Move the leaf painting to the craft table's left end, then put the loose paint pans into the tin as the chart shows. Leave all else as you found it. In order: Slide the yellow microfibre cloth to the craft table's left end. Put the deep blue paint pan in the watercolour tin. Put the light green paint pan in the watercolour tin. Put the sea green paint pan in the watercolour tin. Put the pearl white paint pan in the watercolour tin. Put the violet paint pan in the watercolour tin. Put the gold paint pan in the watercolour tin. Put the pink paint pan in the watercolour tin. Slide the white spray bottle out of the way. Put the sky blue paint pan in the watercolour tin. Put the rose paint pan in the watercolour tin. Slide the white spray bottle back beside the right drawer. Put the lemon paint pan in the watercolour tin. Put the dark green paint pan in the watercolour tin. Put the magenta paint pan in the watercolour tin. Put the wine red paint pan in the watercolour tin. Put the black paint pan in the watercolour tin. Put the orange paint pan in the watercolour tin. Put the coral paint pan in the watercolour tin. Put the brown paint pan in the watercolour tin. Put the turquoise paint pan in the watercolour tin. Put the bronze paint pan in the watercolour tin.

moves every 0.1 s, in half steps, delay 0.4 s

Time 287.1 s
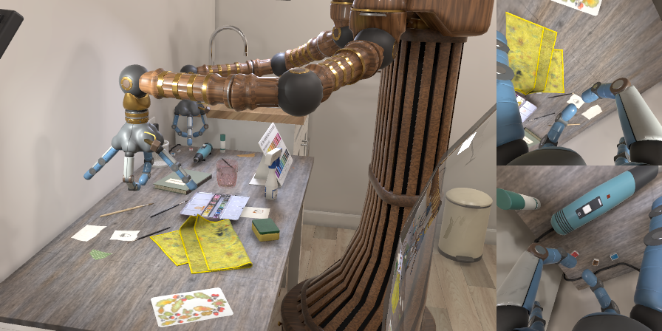C519 R440670839501600502400501492021t500480663i646500657m500521664r356500660e543587854 L431632587500600500480500402021t500520663i646500657m500480663r354500657e531558554

hold
hold
hold
hold
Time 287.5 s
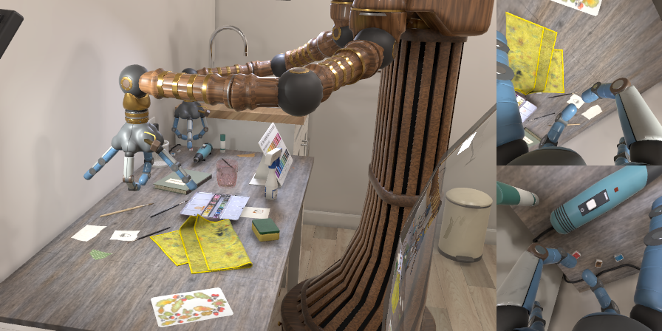C519 R440672840500600503400501492021t500480663i646500657m500521664r356500660e543588853 L431632587500600500480500402021t500520663i646500657m500480663r354500657e531558554

hold
hold
R503498497
hold
R502498499
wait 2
R502512506
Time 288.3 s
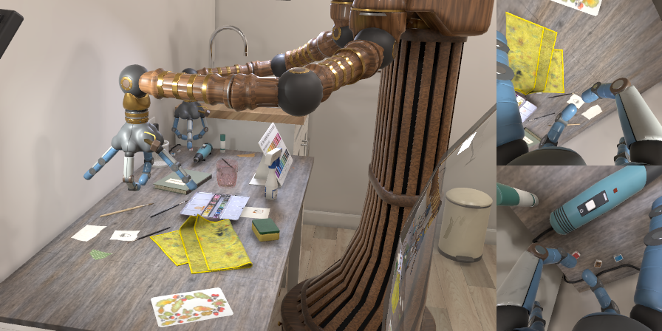C519 R440672839500600503400500492021t500480663i646500657m500521664r356500660e543588853 L431632587500600500480500402021t500520663i646500657m500480663r354500657e531558554

R505530511500498500500
R505540513
R505540511501498502500
R503536507501498502500
R503526503
R502514499
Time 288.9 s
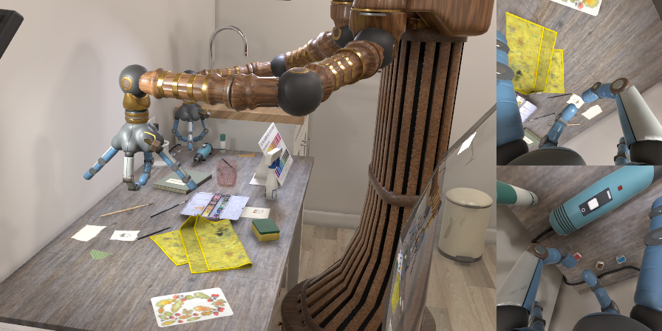C519 R440675841500600503400501492021t500480663i646500657m500521664r356500660e543590852 L431632586500600500480500402021t500520663i646500657m500480663r354500657e531558554

hold
hold
hold
Rt500505499m500495499r498500498
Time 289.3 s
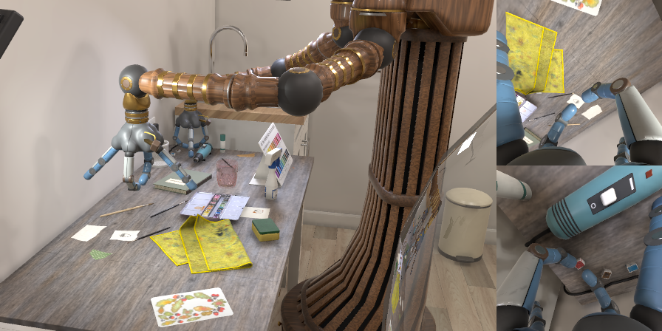C519 R441683843500600503400500491021t500480663i646500657m500521664r356500660e543593851 L431632587500600500480500402021t500520663i646500657m500480663r354500657e531558554

Rm500494499
Rt500505500
Rt500505500m500495500r497500497
Rt500505500m500495500
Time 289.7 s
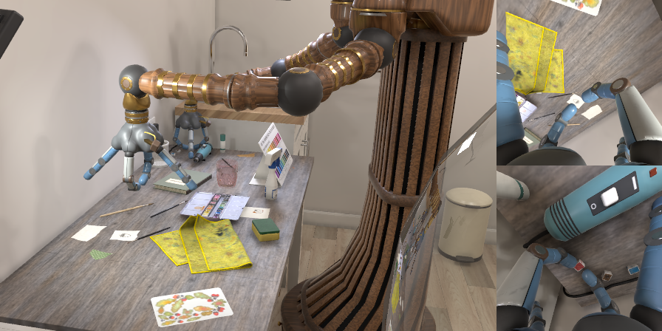C519 R440684842500600504400500491021t500480663i646500657m500521664r356500660e543594850 L431632586500600500480500402021t500520663i646500657m500480663r354500657e531558554

Rt500500499m500499500
Rt500501498i497500503m500498497r498500498
R503500501i494500505r499500499
Rt500503499i495500504m500496498r500500499
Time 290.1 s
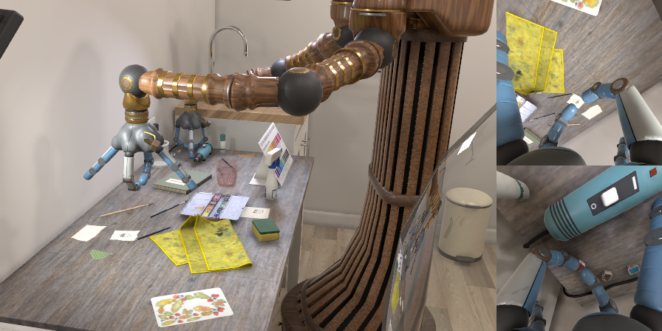C519 R441684842500600504400500491009t500486663i646500657m500515664r358500661e543594850 L431632586500600500480500402021t500520663i646500657m500480663r354500657e531558554

Rr499500499
Ri496500503r499500499
hold
hold
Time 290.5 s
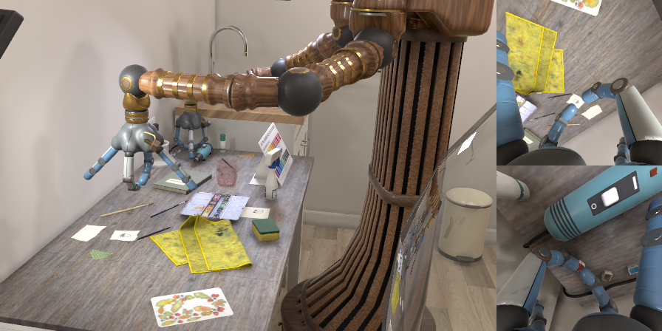C519 R441684842500600504400500491009t500486663i642500661m500515663r360500663e543594850 L431632587500600500480500402021t500520663i646500657m500480663r354500657e531558554

Rt500502499i499500500m500498498r498500498
Rt500501500i502500499m500499500r499500499
Rt500499500m500501500r499500499
Rt500498500m500502500
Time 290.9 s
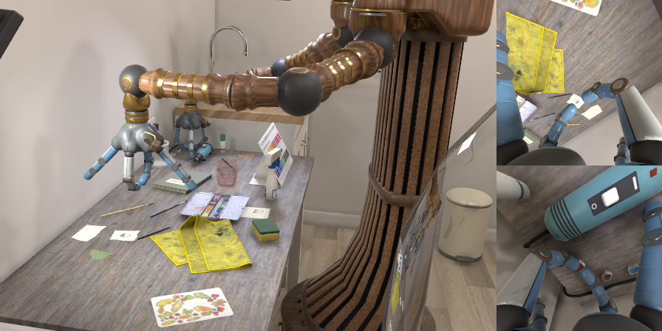C519 R441684842500600504400500491009t500486664i638500664m500515664r363500665e543594850 L431632586500600500480500402021t500520663i646500657m500480663r354500657e531558554

Rt500497500m500503500
Rt500495500i503500497m500504500r494500495
Rt500496499i504500496m500503499r491500493
Rt500498499i505500496
Rr491500493
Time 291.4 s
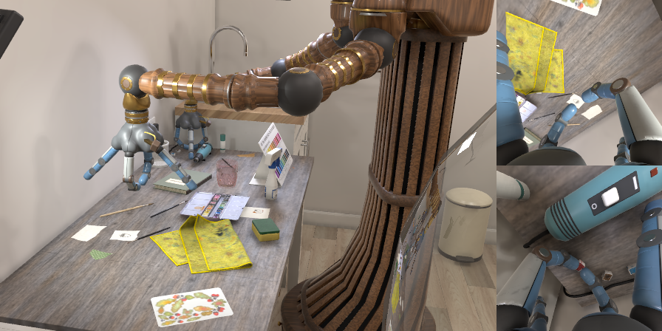C519 R441684842500600504400500491011t500485664i640500663m500516664r366500668e543594850 L431632586500600500480500402021t500520663i646500657m500480663r354500657e530558554

Rr495500495
Ri505500496r496500496
R502500499r495500496
Rm500499500r497500497
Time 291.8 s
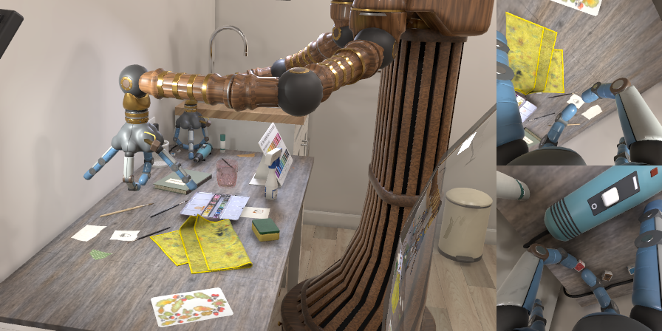C519 R441684842500600504400500491018t500481663i641500662m500519663r359500662e543594850 L431632586500600500480500402021t500520663i646500657m500480663r354500657e531558554

Ri501500499r496500496
Rr498500498
hold
hold
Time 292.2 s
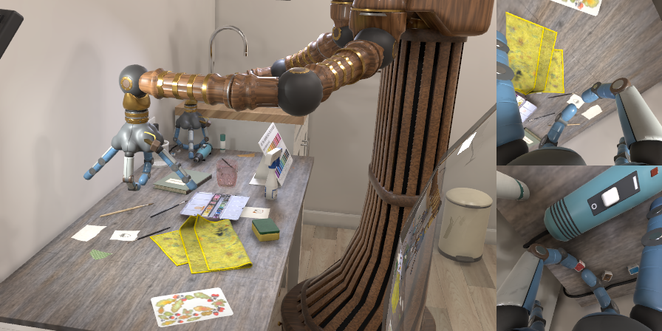C519 R441684842500600504400500491018t500481663i645500658m500519663r356500660e543594850 L431632586500600500480500402021t500520663i646500657m500480663r354500657e531558554

Rt500505500m500496500
Rm500495500
Rt500505500m500495500
Rt500505500m500495500
Rt500501499m500499499
Rt500501498i497500503m500497497r504500503
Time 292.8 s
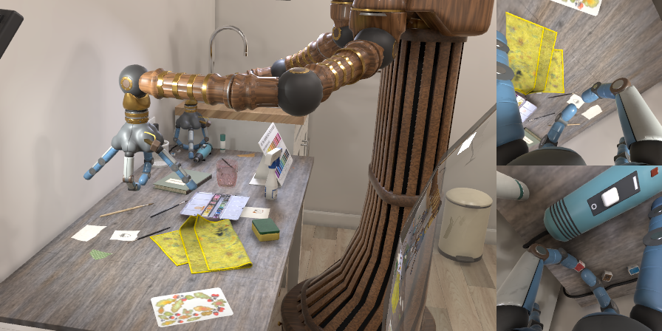C519 R441684842500600504400500491016t500482663i646500658m500518663r354500657e543594850 L431632586500600500480500402021t500520663i646500657m500480663r354500657e531558554

Ri495500504r506500505
Rm500498498r506500505
Ri497500502r505500504
Ri496500503r504500503
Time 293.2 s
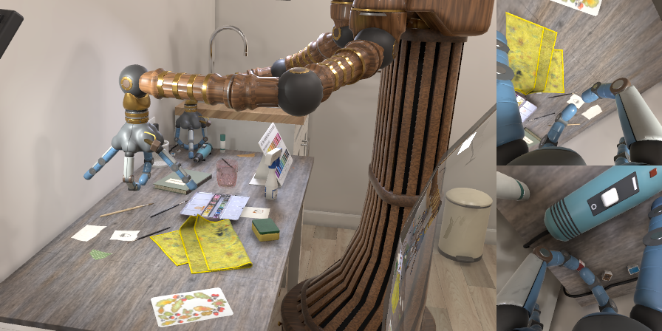C519 R441684842500600504400500491009t500486664i646500658m500515664r354500657e543594850 L431632586500600500480500402021t500520663i646500657m500480663r354500657e530558554

hold
R502494499
R502484499e493488503
R502466499e494480507
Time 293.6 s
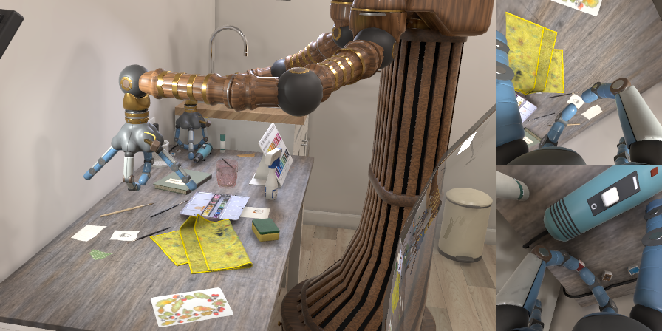C519 R441684842500600504400500491009t500486663i640500662m500514663r361500663e543594850 L431632587500600500480500402021t500520663i646500657m500480663r354500657e530558554

R503442497e496476510
R503422481e492470512
R503412455e489470509
R503416425e480474500
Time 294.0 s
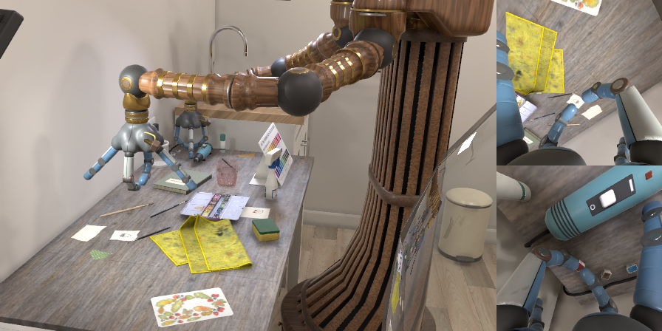C519 R441683842500600504400500491009t500486663i638500664m500515663r363500664e543593851 L431632586500600500480500402021t500520663i646500657m500480663r354500657e531558554

R506446396e472492486
R504474377e463504474
R506492370e457512466
R507496369e454514459
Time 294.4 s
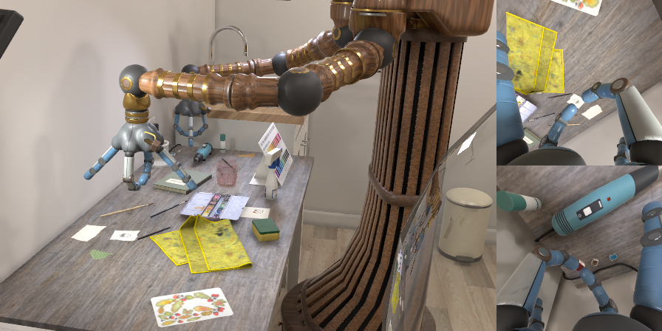C519 R441665835499600504400499491009t500486663i638500664m500515663r363500664e544587855 L431632587500600500480500402021t500520663i646500657m500480663r354500657e531558554

R508498371e453516455
R506500371e450516449
R508500371e449516446
R511498372498494501500e450512443
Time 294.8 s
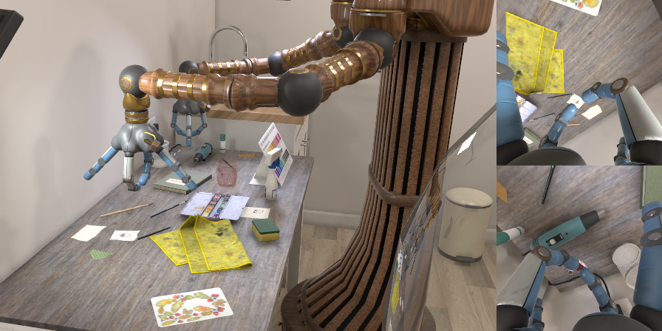C519 R441660812499600504400500491009t500486663i638500664m500515663r363500664e538587851 L431632586500600500480500402021t500520663i646500657m500480663r354500657e530558554

R516500374498484501500e453510446
R525498374496472502500e459508450
R533498378494460502500e465506454
R541498381495452504500e469504457
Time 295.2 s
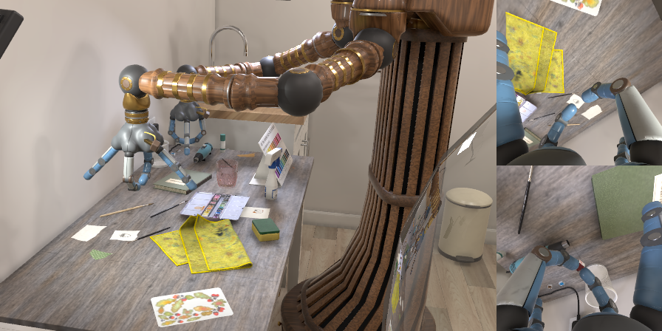C519 R442660783499600504400500491009t500486663i638500664m500515663r363500664e528590841 L431632586500600500480500402021t500520663i646500657m500480663r354500657e530558554

R549500384493444505500e470502460
R551500385493440503500e469500459
R551498385492438501500e469500452
R553498384492438501500e467500449
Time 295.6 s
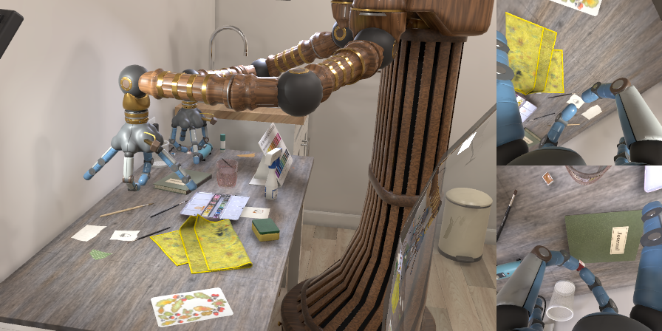C519 R448660752497600502406498466009t500486663i638500664m500515663r363500664e519592831 L430632586500600500480500402021t500520663i646500657m500480663r354500657e531558554

R554498386492438501500e466498445
R554504386492442501500e466500436
R552512387491448499500e470506428
R548530397493456499500e476514428
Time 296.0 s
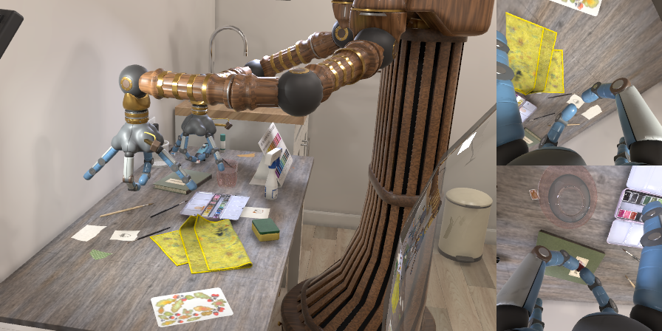C519 R458660725495600496431494428009t500486663i638500664m500515663r363500664e512591821 L431632586500600500480500402021t500520663i646500657m500480663r354500657e531558554

R538556421496466500500e489526437
R528572447496478500500e502534454
R514570472e508532473
R507552491
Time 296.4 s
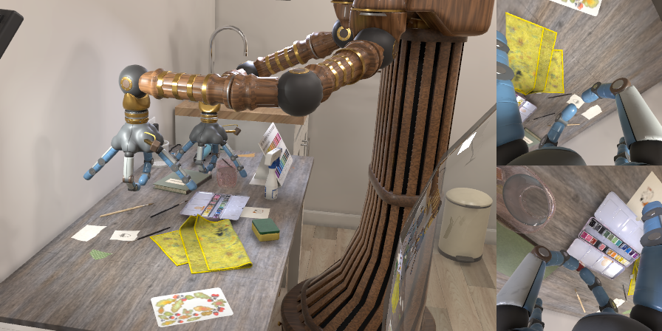C519 R469662699498599490467490406009t500486663i638500664m500515663r363500664e505591808 L431632586500600500480500402021t500520663i646500657m500480663r354500657e530558554

R503524501
hold
hold
hold
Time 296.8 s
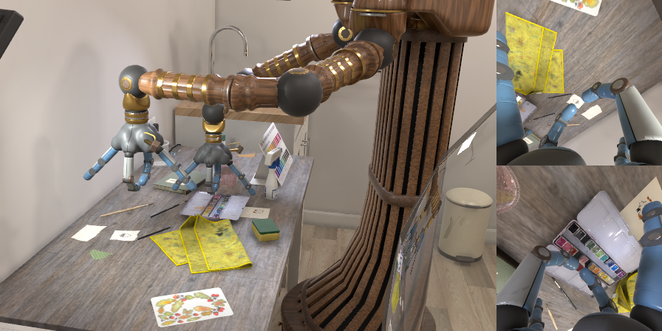C519 R474675688501599488481488403009t500486663i638500664m500515663r363500664e504597797 L430632586500600500480500402021t500520663i646500657m500480663r354500657e530558554

hold
hold
hold
hold
hold
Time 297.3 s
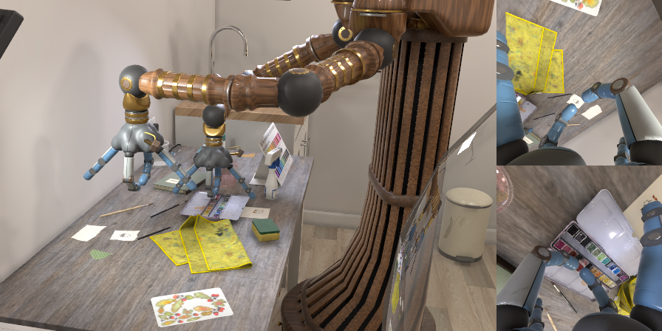C519 R474678688500599488480488403009t500486663i638500664m500515663r363500664e504599797 L431632586500600500480500402021t500520663i646500657m500480663r354500657e530558554

R502500504
hold
R502498504
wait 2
R507502501491500499500
R512506502482500499500
R510508502485500500500
R505508502
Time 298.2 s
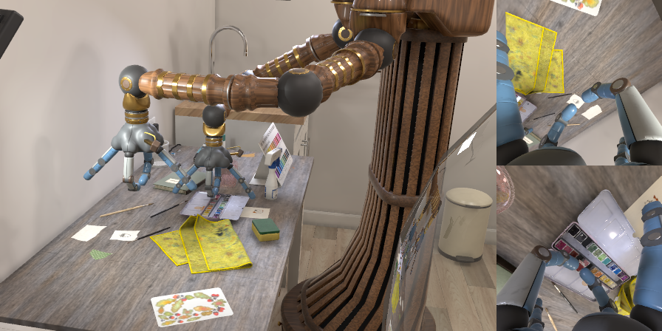C519 R474679689500599487480488403009t500486663i638500664m500515663r363500664e505599797 L431632586500600500480500402021t500520663i646500657m500480663r354500657e530558554

R503508501
R501504502
R502502504
R502500506502500499500
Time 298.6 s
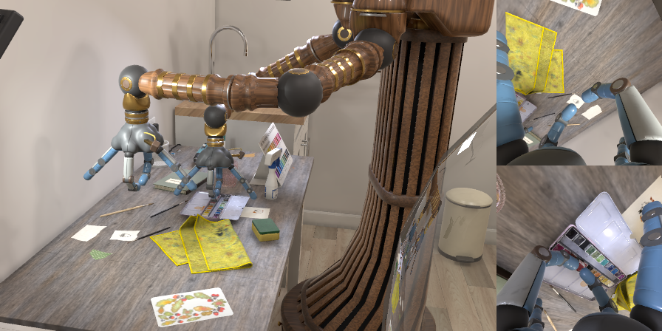C519 R476680688501598479480480404009t500486663i638500664m500515663r363500664e509602802 L431632586500600500480500402021t500520663i646500657m500480663r354500657e530558554

R502500504507500497500
R501500502512500497500
R497500499510500498500
R496500502
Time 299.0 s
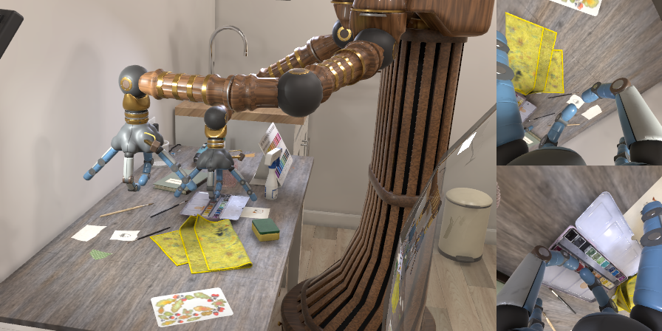C519 R476681688501598479480479404009t500486663i638500664m500515663r363500664e509603802 L430632586500600500480500402021t500520663i646500657m500480663r354500657e530558554

R497498503
R499498503
hold
R502502499501498502500
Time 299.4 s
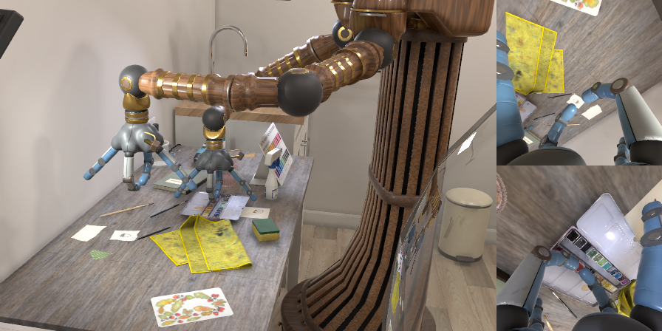C519 R475682689503599485480486403009t500486663i638500664m500515663r363500664e507601798 L430632586500600500480500402021t500520663i646500657m500480663r354500657e530558554

R504502498505500502500
R504500498512500503500
R503498497517500504500
R504498494517500504500
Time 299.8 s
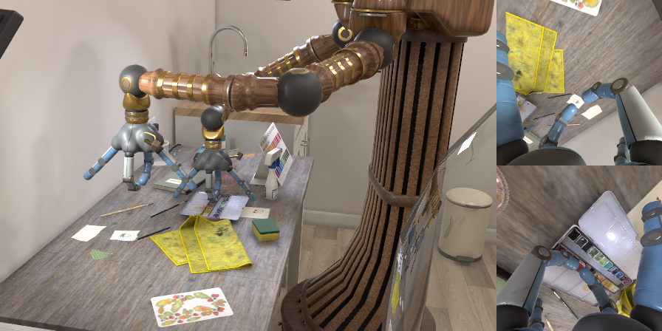C519 R475682689503599485480486403009t500486663i638500664m500515663r363500664e506601798 L431632586500600500480500402021t500520663i646500657m500480663r354500657e530558554

R504498498510500504500
R503500501
R503500503500500500500
R503498501
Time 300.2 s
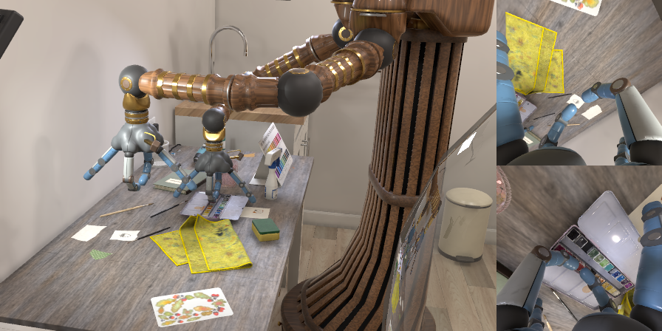C519 R475682688501600493480494402009t500486663i638500664m500515663r363500664e504599793 L431632586500600500480500402021t500520663i646500657m500480663r354500657e530558554

Rm499499499
Rt500501500m500499500
Rt500499500m500501500
Rt500498500
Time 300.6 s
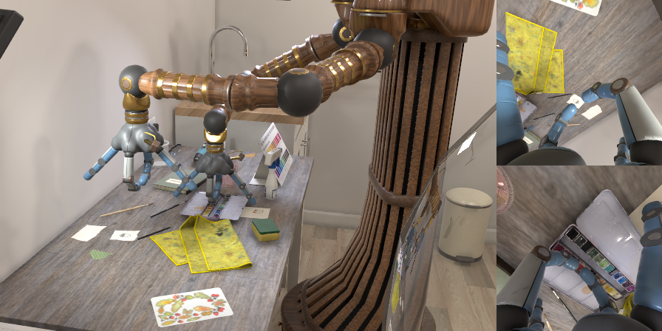C519 R475682688499600498480498402009t500486663i638500664m500515663r363500664e502598790 L431632586500600500480500402021t500520663i646500657m500480663r354500657e530558554

Rt500497500m500503500
Rt500495500i504500497m500505500r496500497
Ri506500495r494500495
Ri507500495r493500495
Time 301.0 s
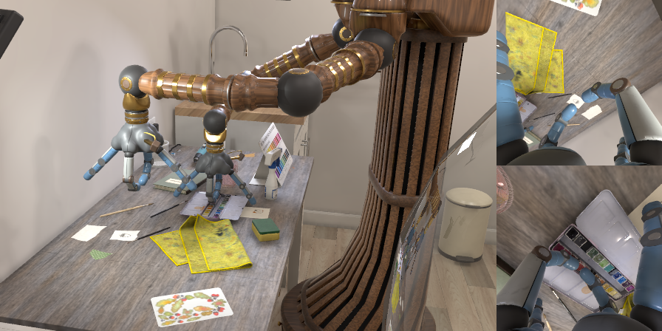C519 R475682688500600498480498402009t500486663i638500664m500515663r363500664e502598790 L431632586500600500480500402021t500520663i646500657m500480663r354500657e530558554

R502496504i505500496r495500496
R502486504
R501472502i501500499e490482498
R500450506r497500497
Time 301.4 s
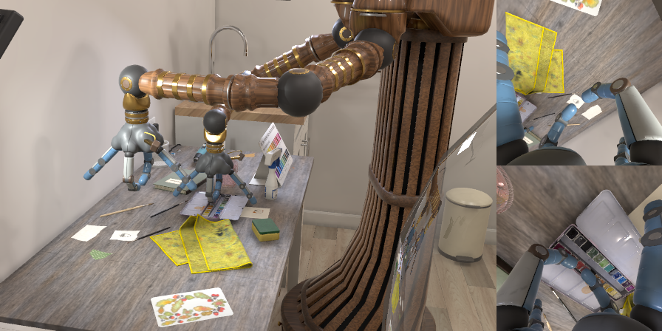C519 R475682688500600498480498402018t500481663i641500662m500519663r360500662e502598790 L431632586500600500480500402021t500520663i646500657m500480663r354500657e530558554

R496430517
R488420544
R477420573502502499500e497458560
R469444600501508497500r495500496e510468576
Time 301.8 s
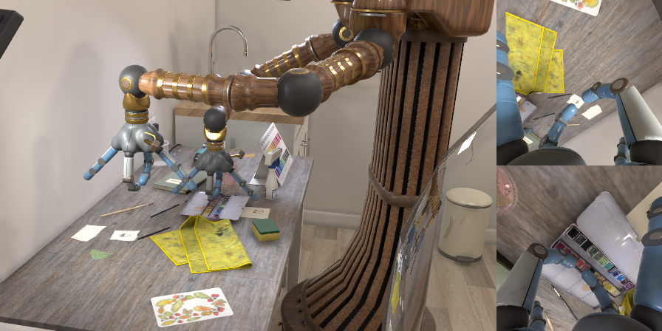C519 R475679688499600498480498402020t500480663i645500658m500520663r358500661e501596790 L431632586500600500480500402021t500520663i646500657m500480663r354500657e530558554

R465472617501514497500e526482587
R462490625501520497500r498500498e537494587
R460496626501526497500e541496581
R461500623501532497500e543496575
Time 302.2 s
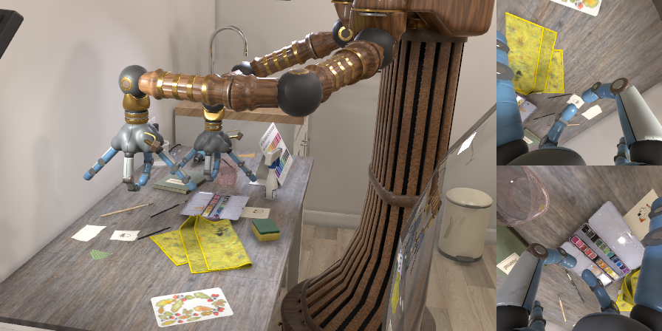C519 R472663697499600498480498402020t500480663i646500658m500520663r357500661e500589799 L431632586500600500480500402021t500520663i646500657m500480663r354500657e530558554

R461500623502536499500e542496569
R461498623502538499500e544498562
R461498623502538499500e543500556
R461500623500540500500e543500549
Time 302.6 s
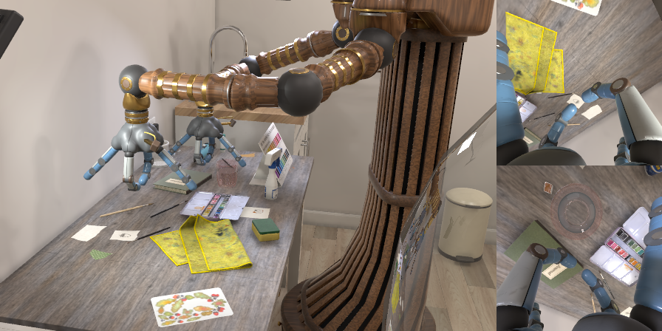C519 R464659724500600498465498406020t500480663i646500658m500520663r354500658e509587819 L431632586500600500480500402021t500520663i646500657m500480663r354500657e531558554

R462500625499540498500e541498546
R462498625501540497500e535496537
R461498623502540499500e528494531
R461498623500538500500e524494527
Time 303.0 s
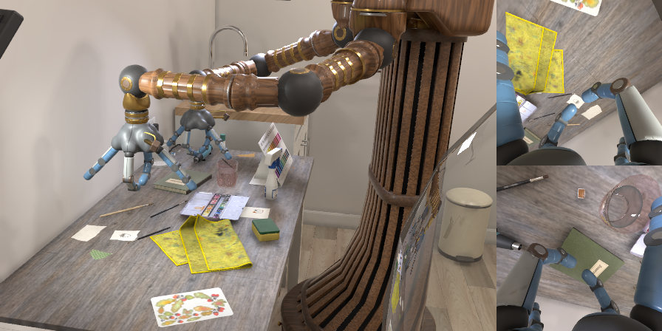C519 R456659747501600498443499418020t500480663i646500658m500520663r354500658e519586834 L431632586500600500480500402021t500520663i646500657m500480663r354500657e531558554

R461498623500534500500e520492522
R463500622500530500500e513490516
R463500622503528501500e510488513
R463502622503522501500e501486508
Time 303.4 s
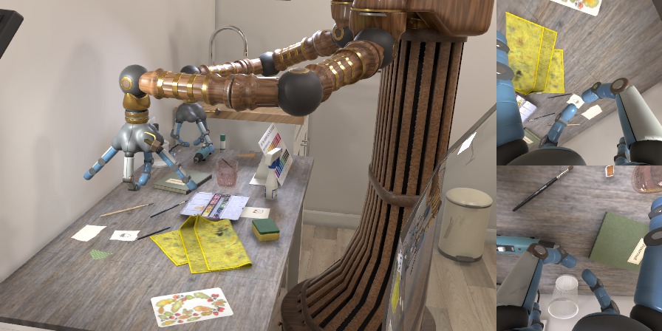C519 R446660778501600497418500442020t500480663i646500658m500520663r354500658e528586844 L431632586500600500480500402021t500520663i646500657m500480663r354500657e531558554

R462504620501514502500e492488501
R463520613501508502500e486494493
R469538600e480500484
R478550570
